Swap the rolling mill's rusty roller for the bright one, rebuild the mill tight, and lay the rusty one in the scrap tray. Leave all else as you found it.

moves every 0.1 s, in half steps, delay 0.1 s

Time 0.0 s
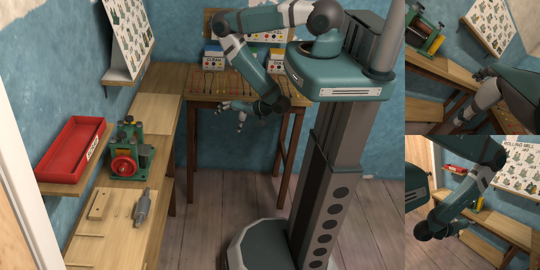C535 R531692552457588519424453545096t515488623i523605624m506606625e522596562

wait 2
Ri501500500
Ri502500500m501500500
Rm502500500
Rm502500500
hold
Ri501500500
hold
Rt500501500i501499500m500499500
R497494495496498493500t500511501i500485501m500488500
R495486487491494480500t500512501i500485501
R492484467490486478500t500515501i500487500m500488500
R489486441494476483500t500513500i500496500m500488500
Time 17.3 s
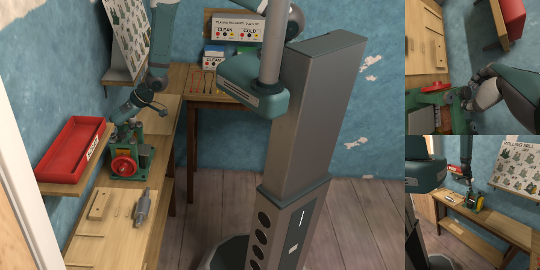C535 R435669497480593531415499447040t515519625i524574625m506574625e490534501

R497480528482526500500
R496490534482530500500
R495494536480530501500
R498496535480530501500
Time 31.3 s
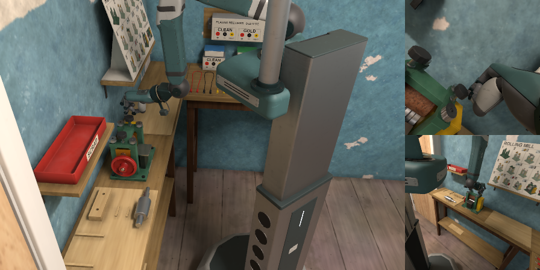C535 R434671529453587515413452507000t521544580i518547624m506544574e483550523

R503502460500492500500
R504502460500492500500
R510502465500492500500i500496499
R520500472500494500500i500495499
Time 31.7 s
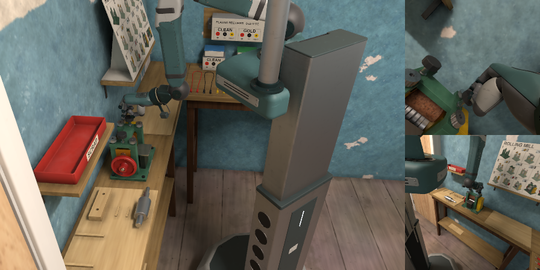C535 R434671522452587512412452503000t521544580i517553626m506544574e483550520

R532500480500496500500i500494498
R541500492
R547500507500502500500i502490497
R542500535500508500500i502489497
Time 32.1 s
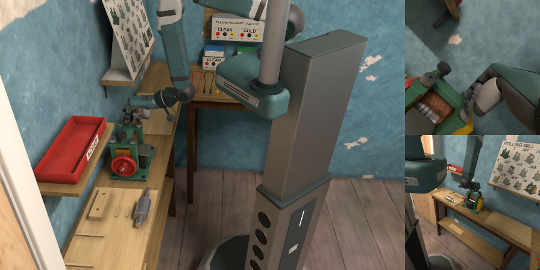C535 R440671518452587511413452500000t521544580i516554626m506544574e482551517

R528500561500514498500i501490497
R489500556500512498500i500499500
R455500536500508500500i500502501
R451498508500500500500
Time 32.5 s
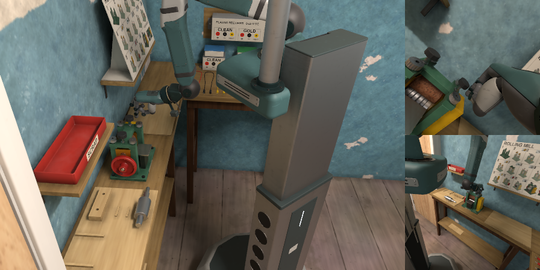C535 R441671529453587515413452507000t521544580i518545624m506544574e483551523

R462498487500496500500i499502501
R477498475500494500500
R492500467500492500500
R502500465502492500500
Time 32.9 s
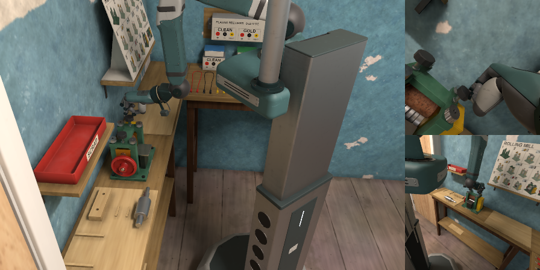C535 R434671526453587513412452505000t521544580i517550625m506544574e483550522

R512500466500492500500
R524500473i501495499
R532502480500496500500i501494498
R543500489
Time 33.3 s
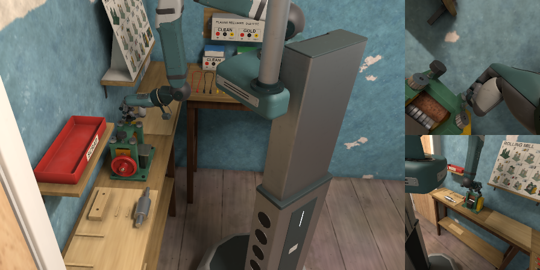C535 R436671519452587511412452501000t521544580i516554626m506544574e482550518

R548500504500502500500i501491497
R544500535500508500500i501490497
R528502561500514498500
R489500554500512500500i500501500
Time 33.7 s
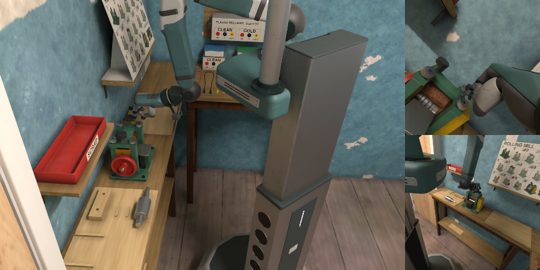C535 R444671523453587513412452504000t521544580i518545624m506544574e482551519

R457500533500506500500
R452500508
R462498489500496500500i500500501
R477498475500494500500i500501501
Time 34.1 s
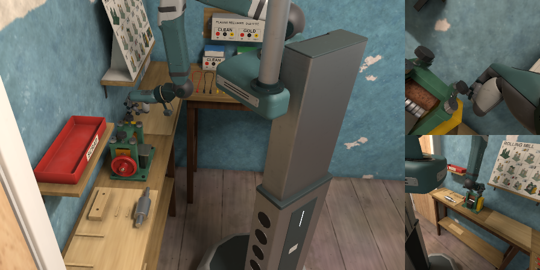C535 R436671529453587515413452507000t521544580i517547624m506544574e483550524

R490500467500492500500
R502500465500492500500
R510500467500492500500
R522500472500494500500
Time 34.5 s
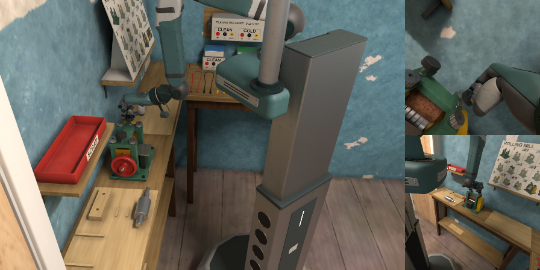C535 R434671522452587512412452503000t521544580i517553626m506544574e483550520

R532500480500496500500i500494498
R541500490
R548500504500502500500
R546500534500508498500i501489496
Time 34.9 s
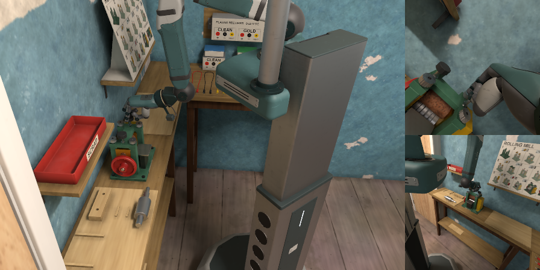C535 R439671518452587511412452500000t521544580i516554626m506544574e482550517

R530500563500514498500i501490497
R490500558500512500500i500498500
R457502535500506500500
R452500508i499503501
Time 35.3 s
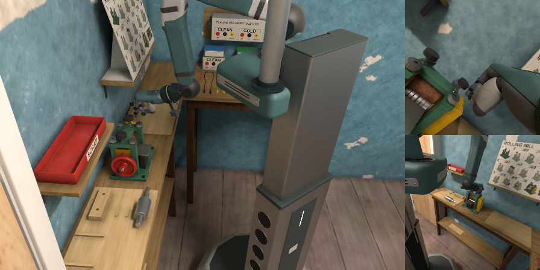C535 R441671529453587515413452507000t521544580i518545624m506544574e483550523

R464498486500496500500i500502501
R477498475500492500500
R490500467500492500500i500501500
R501500463500492500500
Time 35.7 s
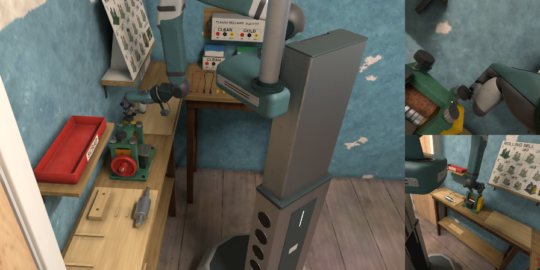C535 R434671526453587513412452505000t521544580i517551626m506544574e483550522

R510500467500492500500i500498499
R520500474i500496499
R530500480500496500500
R541500490i501493498
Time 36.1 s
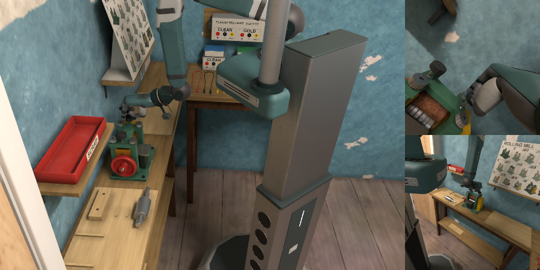C535 R436671519452587511412452501000t521544580i516555627m506544574e483550518

R548500504500502500500
R546500534500508500500i501491497
R530500563500514500500i501491497
R490500560498512500500i501495499
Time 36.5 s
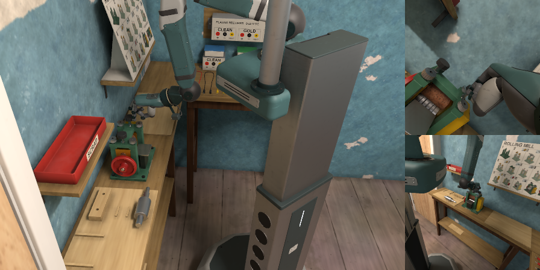C535 R444670522452587513413452503000t521544580i517548624m506544574e483550519

R458502537500508498500i500499500
R450500513i500501500
R459498500500498500500
R477498499
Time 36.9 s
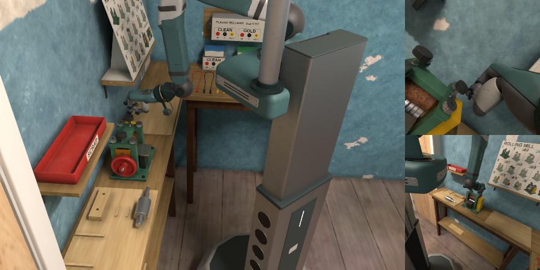C535 R436671529454587515413452508000t521544580i518546624m506544574e483550524

R492498500i499502501
Ri499502501
hold
R501500498
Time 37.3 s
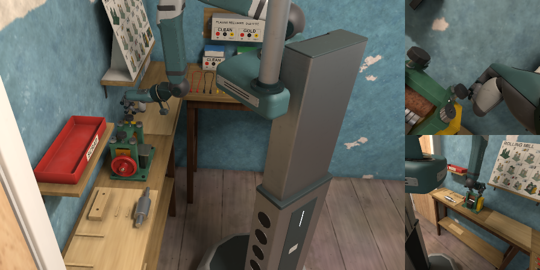C535 R434671529453587515413452507000t521544580i517547624m506544574e483550523

R501500481500496500500i500501500
R501500463500492500500
R504500460500490500500i500499500
R510500465500492500500i500498499
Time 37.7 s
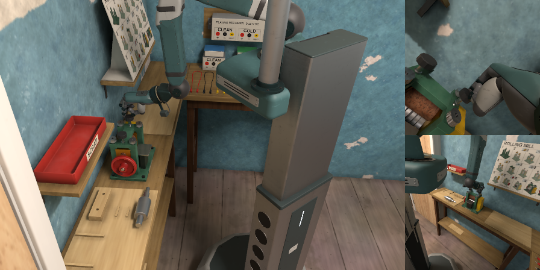C535 R434670524453587513412452504000t521544580i516552626m506544574e483550521

R520500472500494500500i501496499
R528500481500496500500
R539500490i501493498
R547500505500502500500
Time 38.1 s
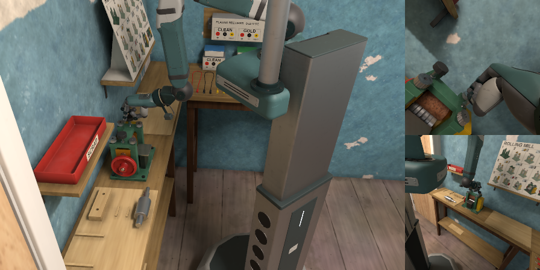C535 R438670519452587511412452500000t521544580i516557627m506544574e483550517

R543500533500508500500i501490497
R528500561500514500500i500490497
R488500561500512500500
R458500537500508498500i500499500
